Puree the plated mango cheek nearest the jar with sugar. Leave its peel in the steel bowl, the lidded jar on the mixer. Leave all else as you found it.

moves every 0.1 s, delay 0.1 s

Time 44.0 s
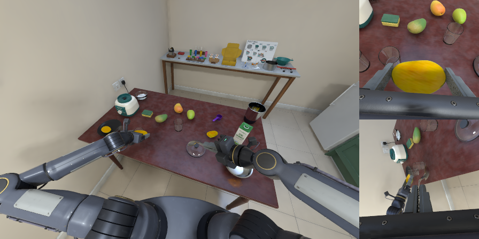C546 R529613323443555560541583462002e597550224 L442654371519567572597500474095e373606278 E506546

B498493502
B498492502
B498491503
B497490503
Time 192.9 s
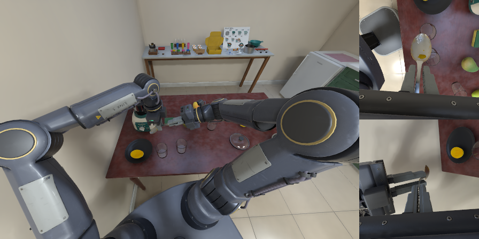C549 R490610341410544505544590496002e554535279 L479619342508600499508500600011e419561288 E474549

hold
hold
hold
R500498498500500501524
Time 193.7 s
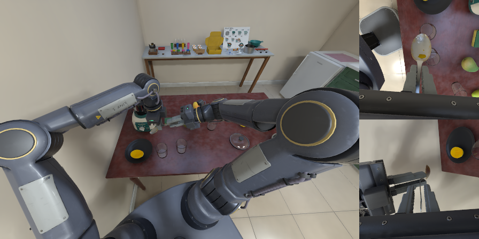C549 R490609341410544505544590496025e553535278 L479619342508600499508500600009e419561288 E474549

hold
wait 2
R509495498
R520490498
R531485498
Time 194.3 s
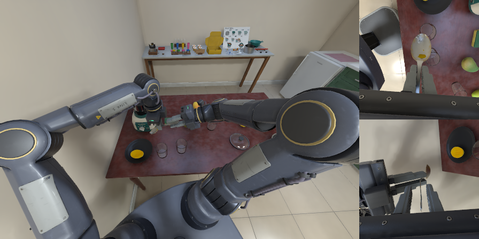C549 R491609341410543505543590496026e553534278 L479619342508600499508500600009e419561288 E474549

R537484498
R541491500497503499500
R543502504493507499500
R542514508489510500500
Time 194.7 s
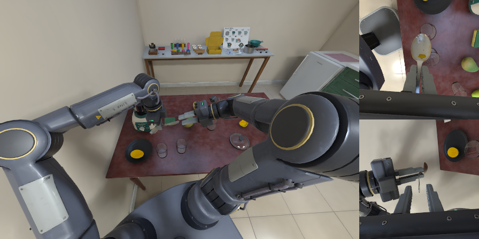C549 R506604341410544506544590494026e547534274 L479619342508600499508500600009e419561289 E474549

R543522511486512500500
R543526511485513499500
R542526511485514499500 L501500499
R542526511485514499500 L505505499501504500500
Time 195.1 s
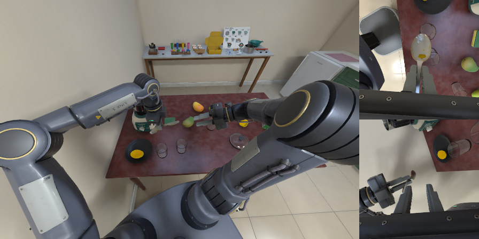C549 R525613346412546513540586468026e556535283 L479619342508600499508500600009e418561288 E474549

R542527511485514499500 L510511500502509501500
R543527511486514499500 L517518502503514502500
R543527511486514499500 L521522503504517502500
R542525511486514499500 L523524503505519502500
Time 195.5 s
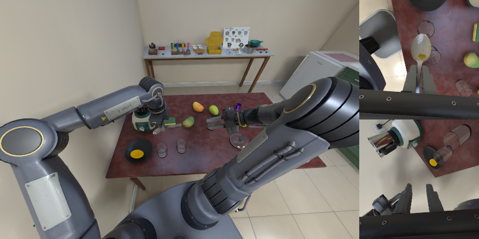C549 R541623350415549519533578446026e565539289 L483623343506600501519498598009e421563291 E474549

R541525510486514499500e528515511 L522524502505519502500
R542526509486514499500 L523525502505519502500
R542526509487514500500 L523525503505519502500
R541525509487514500500 L524524503504519502500
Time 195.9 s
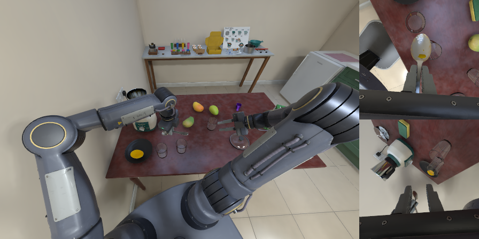C549 R560635355420555525519562424026e579547295 L494635345504600506548493588009e428568298 E474549

R542526508487515500500 L523524503504519502500e516516515
R542526507487515500500 L523523503505518502500e516516514
R542526507488515501500 L523524502505518502500
R542525507488515501500 L523524502505518502500
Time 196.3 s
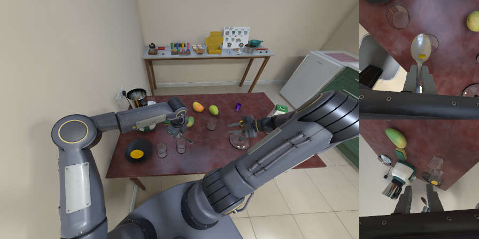C549 R576645358425559530503549413026e586553299 L503644347503599511567490574009e433573303 E474549

R542525507488516501500 L523524503505519502500
R541525506488516501500 L523523503506519502500
R541526506489516501500 L523523502506518502500
R542526505489516501500 L523523502506518501500
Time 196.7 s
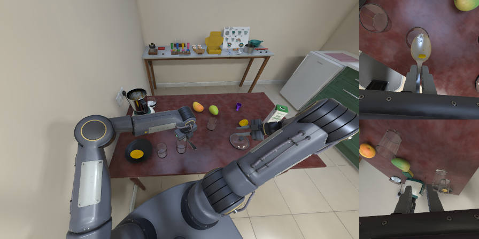C549 R593656362431563535482533407026e595562303 L512654348504599517584488552009e440579307 E474549

R543526505489517501500 L523524502506519501500
R542525505489517501500 L523524502507518502500
R542525505489516501500 L523524501507518502500
R543526505489516501500 L524524501507518501500
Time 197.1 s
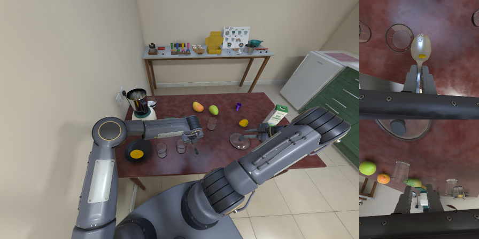C549 R611666364438568540461517410026e601572307 L522664349506597524595487528009e447584310 E474549

R541526504489516501500 L523523502507518501500
R534521503491514501500 L523523501508518501500
R526515502493510500500 L523523501508518501500
R514507501496506500500 L523523500507518501500
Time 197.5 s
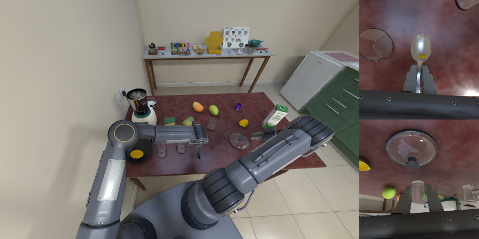C549 R627677366445573541442502419026e607585310 L532674350512594531599488501009e454590312 E474549

L523524500508518501500
R500499499 L523523500508518501500
L524523500508518501500
L523523501508518501500
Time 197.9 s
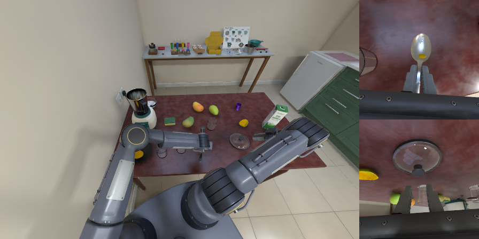C549 R631679367448574542437499422026e607588311 L541684351519591537596491474009e461597313 E474549

L524524500508518501500
L524524500508518501500
L523522500508517501500
L516520500506513501500
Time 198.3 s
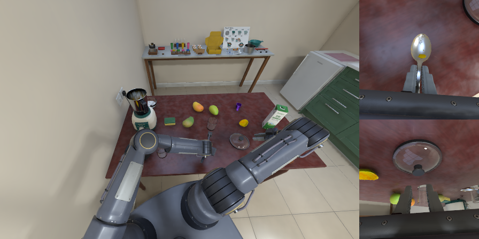C549 R631679367448574542437500422026e607588311 L551695351527587541586496450009e469605313 E474549

L509519499503508500500
R499499499 L504519499
L500518499
L499514499
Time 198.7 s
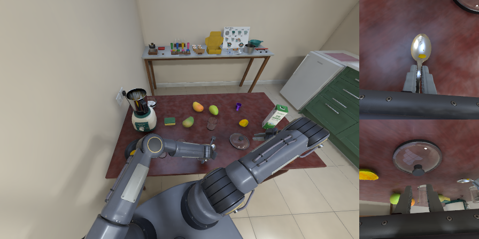C549 R631679367448574542437500422026e607588311 L556704352532585541579500439009e473613312 E474549

L499510499
L500505499
hold
hold
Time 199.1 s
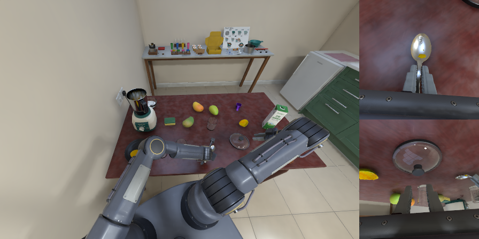C549 R631679367448574542437500422026e608588312 L556707352532585542579500439008e474614312 E474549

hold
L499503498500500501531
hold
hold
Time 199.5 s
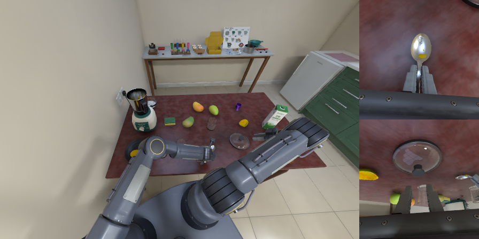C549 R631679367448574542437500422026e608588312 L556707352532585542579500439008e474614312 E474549

L499503498499500500500
hold
hold
hold
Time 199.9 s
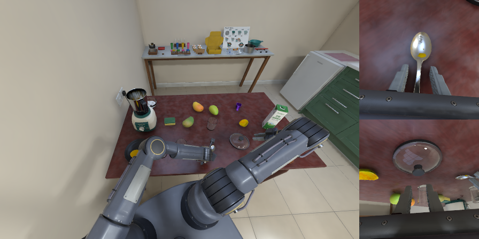C549 R631679367448574542437500422026e607588311 L556708352532585542579500439039e474615312 E474549

hold
R499499499501500500539 L498492496
R499500499 L496485494
R496506501 L494476492
R492513505 L493472491e489482502
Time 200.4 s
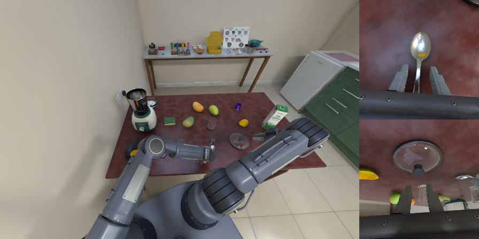C549 R631680367448574542437500422037e608588311 L555704351532585542579500439039e472610312 E474549

R486521510 L494473491
R483527513 L495479492
R482530513e502518507 L497489495
R483527512500500499500
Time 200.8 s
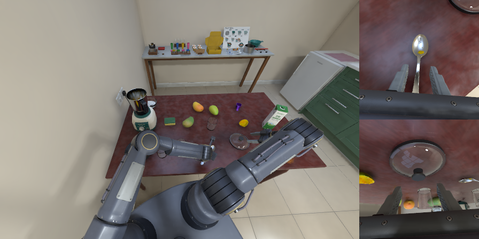C549 R626688371447574542438500422065e608592314 L553695348532585542579500439039e468605313 E474549

R485523511
R486520510
R489515507500500500500
R492509505
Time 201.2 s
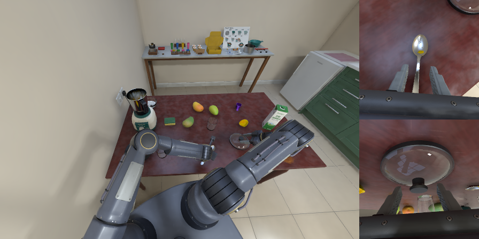C549 R620698376448574542438500422065e608598317 L553695347532585542579500439039e468604313 E474549

R496504502
hold
hold
hold
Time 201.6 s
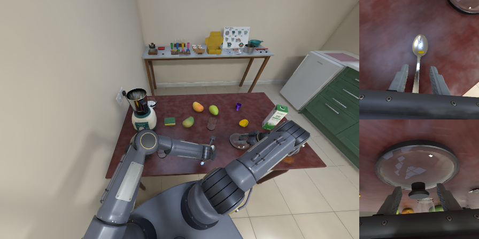C549 R618701377448574542438500422065e608600318 L553695347532585542579500439039e468604313 E474549

hold
hold
R499498499
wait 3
R499499499500500500460
R499499499500500500460
R500499499500500500460
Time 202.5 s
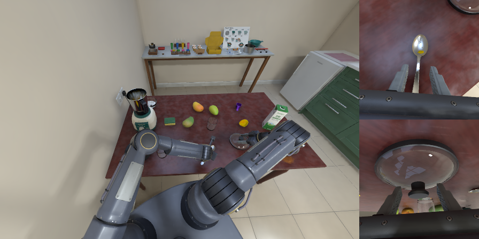C549 R618701377448574542438500422065e608600318 L553695347532585542579500439039e468604313 E474549

R500498499500500500460
R500498499500500500460
R499499499500500500490
R499499499500500500490
R499499499500500500490
hold
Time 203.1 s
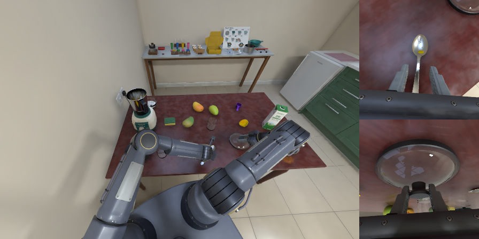C549 R618701378448574542438500422035e608600318 L553695347532585542579500439039e468604313 E474549

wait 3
R499488498 L490493501503500502488
R499477499 L479487503506500504500
R494464501 L467479506510500506500
R486459503501499500500 L460476507512499507500
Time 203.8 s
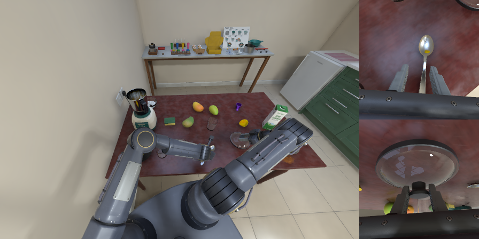C549 R618695378448574541438500422035e607596318 L548692349529584546579506439039e466601312 E474549

R475458507501498500500 L456473508513499508500
R464460510501497500500 L454473508513499508500
R457462513501497500500 L455472508514499508500
R456463513502497500500 L456473508514499508500
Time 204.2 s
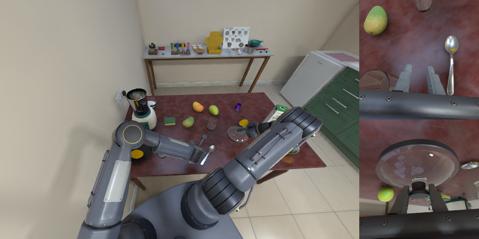C549 R606679381447574541440501420035e601581317 L530681352520576561578526443027e458589311 E474549

R456463513502497500500 L457473508513500508500
R456463513501496500500 L457474508512500508500
R455463513501496500500 L457476508512500509500
R455463513501496500500 L459478507513501509500
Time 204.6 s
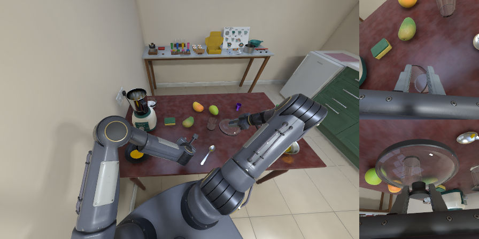C549 R589664387445574540444502417035e592568317 L512670356512565575574544449027e450579307 E474549

R456463513501497500500 L461482507512502509500
R456463513501497500500 L462484507511503509500
R456464513502497500500 L463487507510503509500
R455463513502497500500 L464490507510504510500
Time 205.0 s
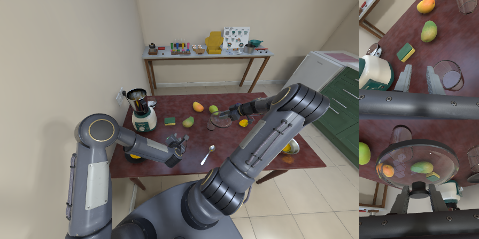C549 R571650393444573538447504415035e582558315 L497663360507554584566561456027e443573304 E474549

R455464513501497500500 L465492507509505510500
R455466512501497500500 L467495507508505511500
R454467512 L467497507508505511500
R453468512501498500500 L469499506508506511500
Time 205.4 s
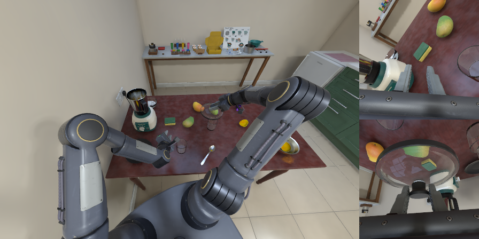C549 R550635400442573537451505413035e573550312 L482661364506543590551576460027e435571302 E474549

R452469512501498500500 L469501507507507511500
R452471512 L470502507507507512500
R452473511501499500500 L471504507506507512500
R451474511 L472506506506508513500
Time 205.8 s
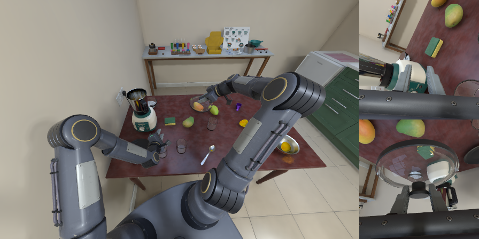C549 R533625405442573536453506412035e569548312 L471661366508536593536586464027e430572301 E474549

R451476511 L473507506506508513500
R450478510e489502511 L473509506505508513500
R449481510 L474510507505508513500
R449483510 L475512507504508513500
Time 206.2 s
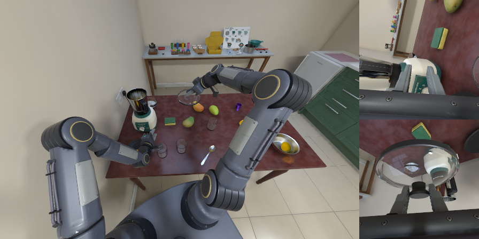C549 R514616409442573536453506412035e564548315 L460665370513531594516593468027e425575301 E474549

R447484509500501501500 L475514506504509513500
R447487508500502500500 L475514506504509514500
R446489508500503500500 L476515506504509514500
R445491508499503500500 L476515506503509514500
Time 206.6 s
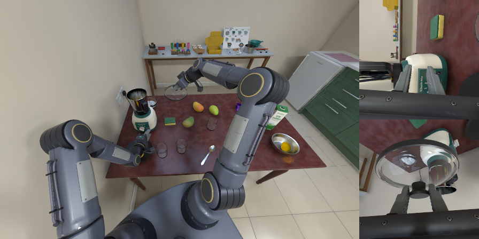C549 R489610414443573537451506413035e554549322 L449672373520528594490596474027e419581303 E474549

R446495508499503501500 L476515506503509513500
R444498507499503501500 L477515506503509513500e494513504
R443499506499504501500 L477515506504509514500e494514504
R443500506499505500500 L477514506504510514500e495514504
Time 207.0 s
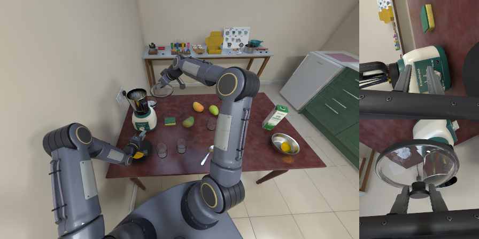C549 R469609418443573538448504415035e544551328 L441677376526528592472594479027e416584303 E474549

R443500506499505500500 L476515505503509514500
R442500506499504501500 L476515506503509514500
R442500507499504501500 L477516506503509514500
R444500507499504501500 L477515506504509513500
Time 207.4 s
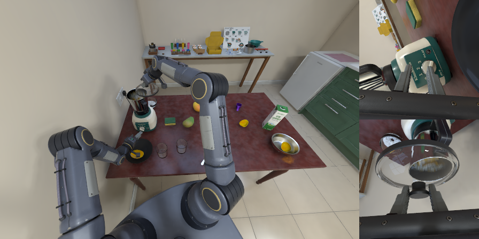C549 R446609421446574540442501418035e526557333 L431684379533529590452587489027e414590305 E474549

R453500505499504500500 L480513504503508511500
R466499503500503501500 L486509503502506508500
R482498501 L493504502501503505500
hold
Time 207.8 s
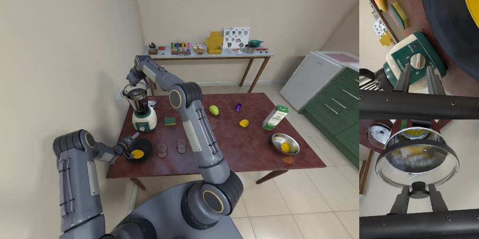C549 R428610423447574541439500421035e508567336 L424689381538531587439579498027e412596306 E474549

R502499500500500500500
R502499499 L501499499
hold
hold
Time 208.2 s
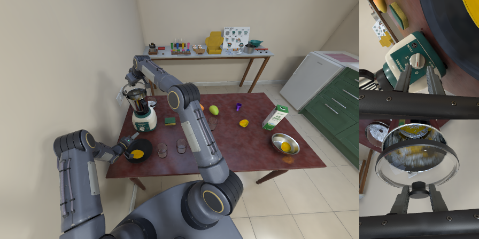C549 R428610424447574541439500421035e507569337 L424689381537531587438579498027e412596306 E474549

hold
R502499499
hold
R502499499
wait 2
R501505499
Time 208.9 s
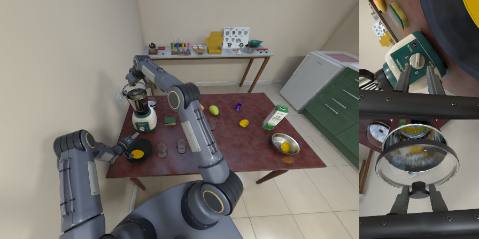C549 R428610424447574541439500421035e507569337 L424689381537531587438579498027e412596306 E474549

R501511499
R501518499
R501519499
R500518499
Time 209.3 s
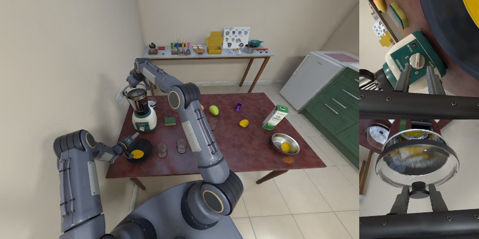C549 R428614424447574541439500421035e507569337 L424689381537531587438579498027e412596306 E474549

R500515498
R500513498
R501512498
R501512498
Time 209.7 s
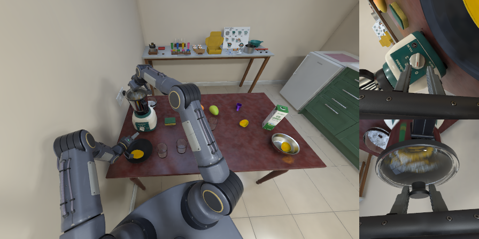C549 R428621424447574541439500421035e508570338 L424689381537531587438579498027e412596306 E474549

R501515498
R501518498
R501521499
hold
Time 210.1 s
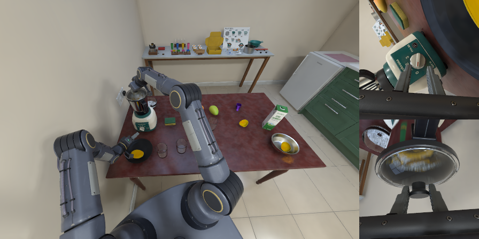C549 R428622425446572543438500421035e508569339 L424689381537531587438579498027e412597307 E474549

hold
L500500500
hold
hold
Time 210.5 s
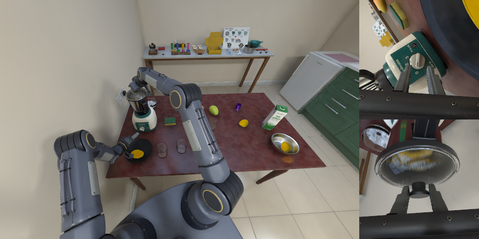C549 R428622425445572543438500421035e508570339 L423689382537531587438579498027e412597307 E474549

hold
R501517498
R501513498
R502507498
R501502498e498505503
R501497498
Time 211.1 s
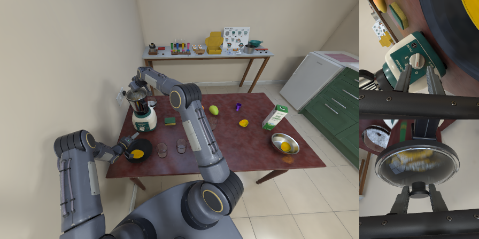C549 R428622425446572542438500421035e508570339 L423689381537531587438579498027e412597307 E474549

R501494498
hold
hold
R501494498
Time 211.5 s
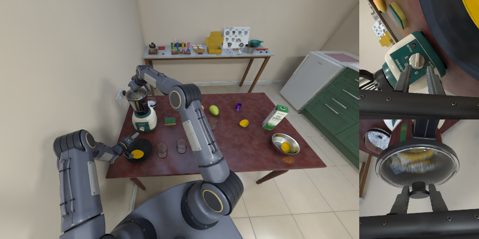C549 R428621424447575541439500421035e508570338 L424689381537531587438579498027e412596306 E474549

hold
hold
hold
hold
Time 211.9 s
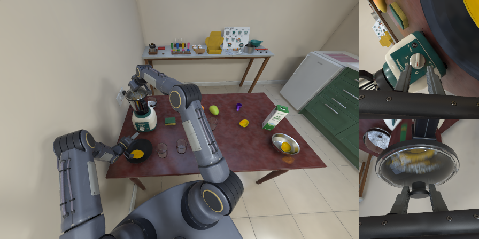C549 R428621424447574541439500421035e508570338 L424689381537531587438579498027e412596306 E474549

hold
hold
hold
hold
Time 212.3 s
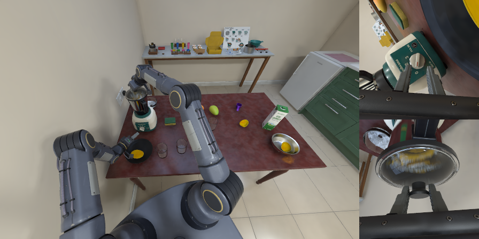C549 R428621424447574541439500421035e508570338 L424689381537531587438579498027e412596306 E474549

hold
R502502498 L504501505
R502505498 L507503512
R501505498 L511505519
